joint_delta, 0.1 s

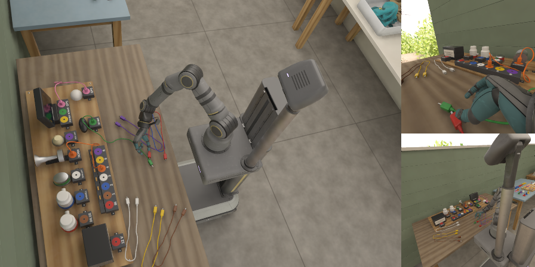R joints 59 50 23 110 50 53 -85, 401 -57 47, -23 69 -68, 95 32 0, 16, tips 13 19 104, 13 60 105, 5 37 62. Torso joints 580. Base. Camera 605 606 1556, -29 -40 -87, -94 31 17

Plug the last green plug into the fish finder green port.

R507502512541531454473499t500500500i500500500m500500500 B500500500
